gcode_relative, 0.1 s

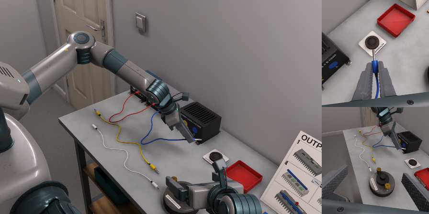R 451 -281 290, 32 78 -53, 89 -44 -10, 128. L 713 -21 126, 42 -34 -84, -62 -78 0, 13. Base. Camera -30 -678 974, 54 61 -58, 77 -64 3

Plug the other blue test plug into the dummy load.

T2 G91 G1 X4.9 Y10.6 Z-5.1 A0.0 B0.0 C3.8 S0.5
